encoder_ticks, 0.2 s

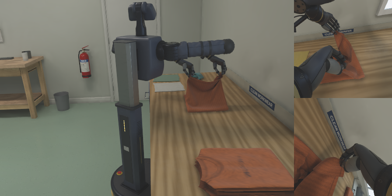R joints 96 55 -104 110 59 -114 86, 467 -377 1032, -41 -34 -85, 68 -73 -4, 0, tips 17 44 121, 20 60 125, 4 59 124, -12 54 122, -28 56 109. L joints 68 7 -82 114 52 -60 73, 318 -210 1032, -37 -37 -85, -71 71 0, 0, tips 16 -44 121, 21 -58 125, 5 -56 123, -12 -53 122, -28 -56 110. Torso joints 747. Base. Camera -1186 -1027 1490, 73 59 -34, 62 -79 -4
3136,2672,866,3302,2717,753,3028,0,17,44,121,20,60,125,4,59,124,-12,54,122,-28,56,109,2825,2127,1111,3343,2642,1368,2874,0,16,-44,121,21,-58,125,5,-56,123,-12,-53,122,-28,-56,110,747,0,0,2048

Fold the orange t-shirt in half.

3137,2704,867,3320,2714,748,3029,0,17,54,117,20,50,122,5,55,123,-12,54,122,-28,56,109,2827,2108,1107,3328,2655,1375,2856,0,17,-54,117,20,-49,121,5,-54,123,-12,-53,122,-28,-56,110,747,0,0,2064
